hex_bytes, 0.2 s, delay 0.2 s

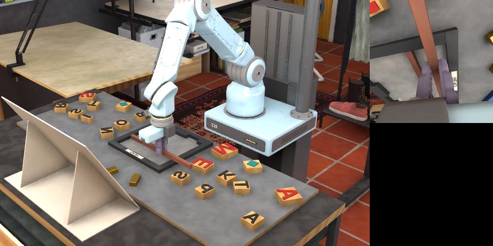R -78 784 1370, 0 100 0, -71 0 -70, 11. Base. Camera 855, -1 45 89, 100 1 0

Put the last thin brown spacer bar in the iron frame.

62764F801800800800FFF800800800
